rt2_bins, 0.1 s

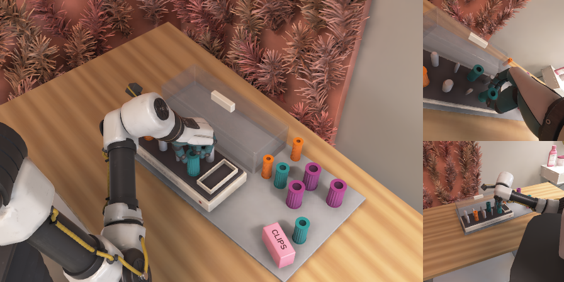R 386 -413 932, -1 0 -100, 56 -83 0, 22, tips 14 27 124, 24 64 126, 5 65 125, -10 42 56, -22 42 51. Base. Camera -393 -491 1875, 66 3 -75, 5 -100 1

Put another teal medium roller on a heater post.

0 128 128 127 128 128 128 234 128 128 128 128 128 128 128 128 128 128 128 128 128 128 128 128 128 128
